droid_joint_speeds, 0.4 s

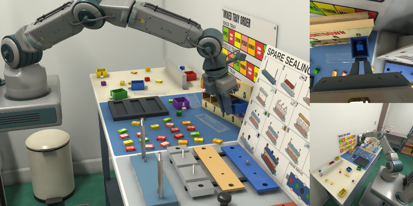R joints 49 60 31 57 -16 56 -43, 668 -379 85, 28 7 -96, 26 -97 1, 13. Torso joints 505. Base. Camera 206 -1472 558, 20 91 -36, 97 -22 -3

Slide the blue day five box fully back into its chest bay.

[-0.03, 0.02, -0.01, -0.06, 0.00, 0.02, 0.01, 0.94, 0.000, 0.000, 0.000, 0.000]
